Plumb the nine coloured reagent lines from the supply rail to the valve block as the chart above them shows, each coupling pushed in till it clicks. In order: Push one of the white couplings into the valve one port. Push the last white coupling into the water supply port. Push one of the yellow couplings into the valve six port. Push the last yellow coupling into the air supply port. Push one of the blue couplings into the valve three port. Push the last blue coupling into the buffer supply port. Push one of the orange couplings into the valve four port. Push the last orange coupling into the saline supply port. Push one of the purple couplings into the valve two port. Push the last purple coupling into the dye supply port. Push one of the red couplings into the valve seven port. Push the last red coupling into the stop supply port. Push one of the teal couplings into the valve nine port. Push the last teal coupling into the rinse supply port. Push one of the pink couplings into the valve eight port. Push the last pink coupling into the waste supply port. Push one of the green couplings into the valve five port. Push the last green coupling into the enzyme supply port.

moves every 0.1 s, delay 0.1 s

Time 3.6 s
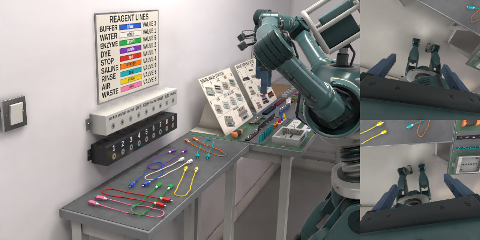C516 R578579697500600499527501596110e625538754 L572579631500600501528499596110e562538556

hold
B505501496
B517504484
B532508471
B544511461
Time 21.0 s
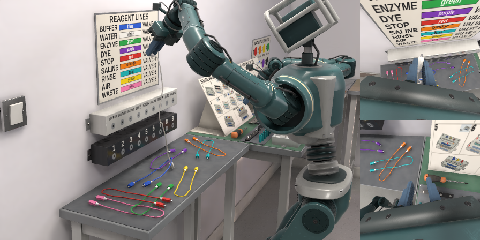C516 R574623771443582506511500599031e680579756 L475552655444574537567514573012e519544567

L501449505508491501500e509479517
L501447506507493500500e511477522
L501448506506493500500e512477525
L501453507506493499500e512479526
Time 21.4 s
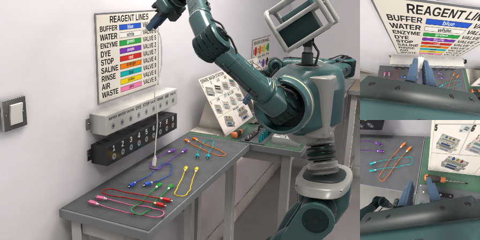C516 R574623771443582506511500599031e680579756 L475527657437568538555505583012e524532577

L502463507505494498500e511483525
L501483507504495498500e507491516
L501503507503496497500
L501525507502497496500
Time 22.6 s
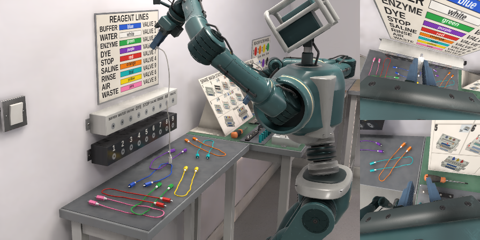C516 R574623771443582506511500599031e680579756 L478551662445577531544495590012e519539576

L503535483496500495500
L503537481497500495500e498514481
L503539479497499496500
L504540475497500496500
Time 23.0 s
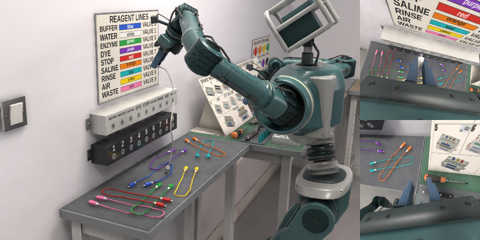C516 R574623771443582506511500599031e680579756 L479569653451583526543497590012e517547566

L504541473496500496500
L504542470496500496500
L504542468497499496500
L502542469498499496500e509523472
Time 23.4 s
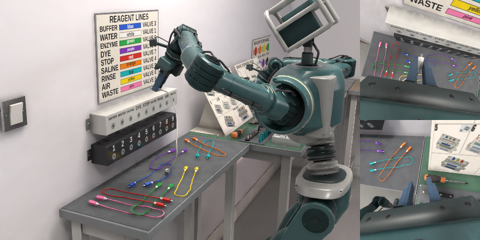C516 R574623771443582506511500599031e680579756 L481585642455586522543499590012e517555557

L500542471e511522474
L498542474499500499500
L495544478
L490547485500500501500
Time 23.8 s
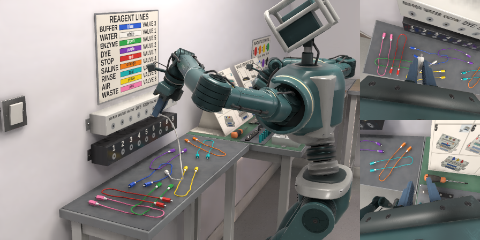C516 R574623771443582506511500599031e680579756 L481604629458588520542499591012e522566545

L485548491501500503500
L482546497502500504500
L480543500502500504500
L476537504501500504500e492504507
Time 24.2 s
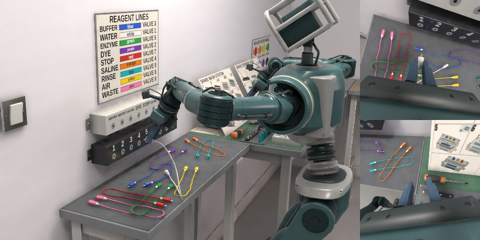C516 R574623771443582506511500599031e680579756 L475625625455587522543500590012e523575541

L474530507501500503500
L474519510501500502500
L477512510
L483506508
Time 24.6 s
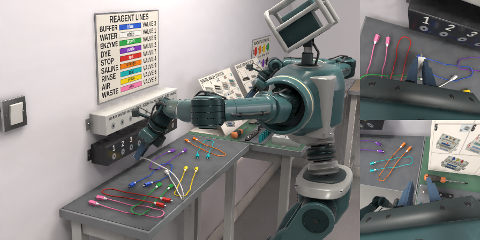C516 R574623771443582506511500599031e680579756 L464639627452585523543500590012e519577546

L490503505
L495501502
hold
hold
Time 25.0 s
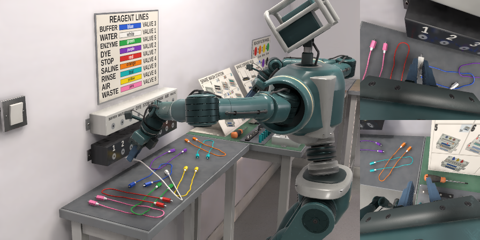C516 R574623771443582506511500599031e680579756 L459641630452584523543500590012e516577550

hold
L496499501
L492499502
L488499503
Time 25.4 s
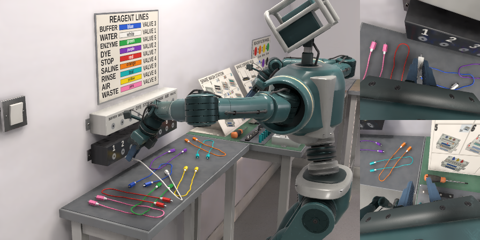C516 R574623771443582506511500599031e680579756 L457641630452584523543500590012e515577550

L486499504
L487499504
L489499504
L490499504
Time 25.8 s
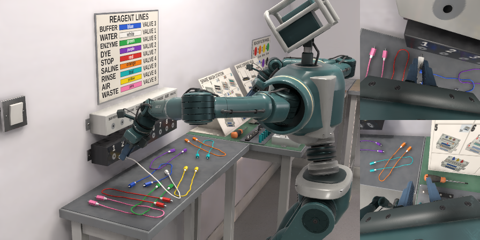C516 R574623771443582506511500599031e680579756 L452641632452585523543500590012e513576553

L491500503e496495508
L492500503e496496508
L492499504
L491498504500499501500
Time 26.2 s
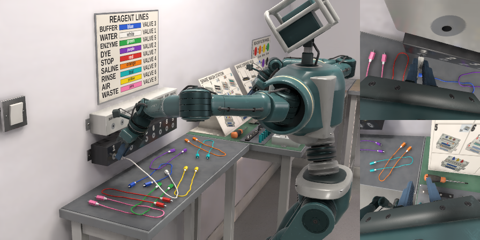C516 R574623771443582506511500599031e680579756 L449641633453585523543500590012e511575557

L491498504
hold
L492498503
hold
hold
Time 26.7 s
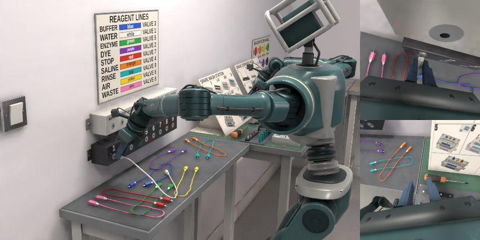C516 R574623770442582506511500599031e680579756 L448641634454586522542500591012e511575558

L491498504
L489498505
L490498504
L489498505
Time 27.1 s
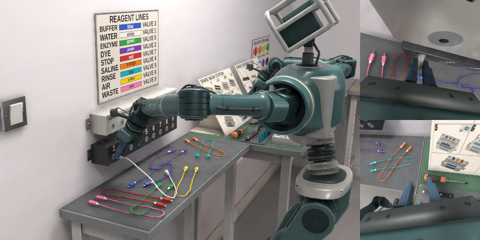C516 R574623770442581506511500599031e680579756 L447641634454586522542500591012e510575559

hold
hold
L493498503
L496498502
L496498502
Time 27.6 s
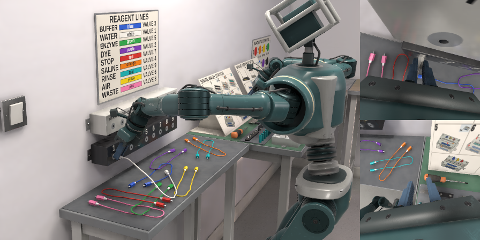C516 R574623771442582506511500599031e680579756 L447641634453586522542500591012e510575559

L496498502
hold
hold
L499498500
L501498499
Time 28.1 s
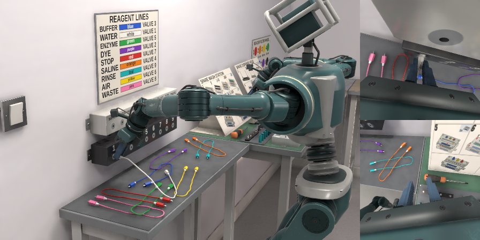C516 R574623771443582506511500599031e680579756 L447641634453585522542500591012e510575558

L502498499
hold
hold
L501499500
hold
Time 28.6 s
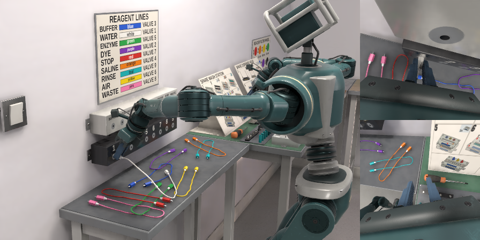C516 R574623771443582506511500599031e680579756 L447641634452585523542500591012e511576558

hold
hold
L500500500
hold
hold
